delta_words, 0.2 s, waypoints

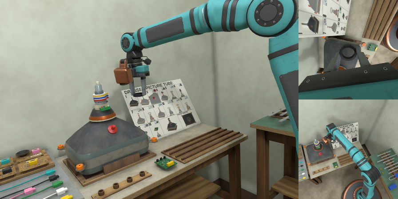R -67 170 1012, 0 100 0, 87 0 -49, 49. Camera 433, -2 20 98, 99 10 0

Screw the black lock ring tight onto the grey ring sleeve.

R left 81 up 69 near 43 ccw 14 close 9
